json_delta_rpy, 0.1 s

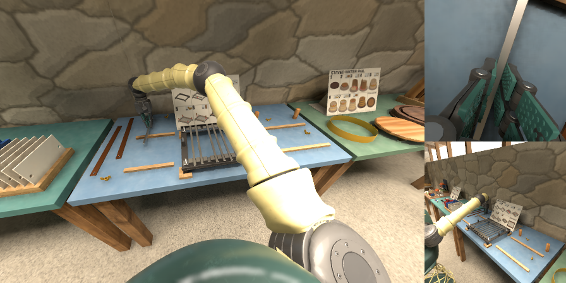R 971 -92 27, -6 2 -100, 35 94 0, 10. Base. Head -31 41. Camera 123 -44 521, 65 -39 -65, -52 -86 0

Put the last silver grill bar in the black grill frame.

{"arm": {"position": {"x": 0.2, "y": -0.2, "z": 13.6}, "grip": 0.00}}
